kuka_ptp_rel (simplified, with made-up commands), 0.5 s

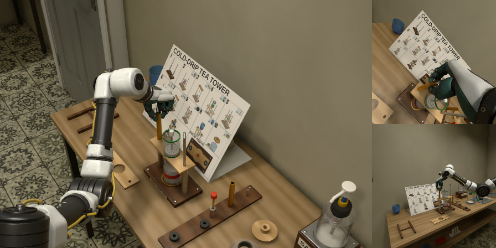R joints 48 7 79 -17 -92 27, 619 -356 244, 0 -5 -100, 80 -60 4, 6, tips 14 35 124, 24 55 124, 6 57 125, -11 43 56, -22 41 51. Torso joints 379. Base. Camera -412 -498 1148, 74 4 -67, 6 -100 0

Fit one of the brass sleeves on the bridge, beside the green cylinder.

PTP_REL {A1 -0.24, A2 0.03, A3 -0.17, A4 0.05, A5 0.37, A6 0.14}
GRIP(0.0)
SET_thumb({thumb_x 1.1, thumb_y 0.1, thumb_z -0.1})
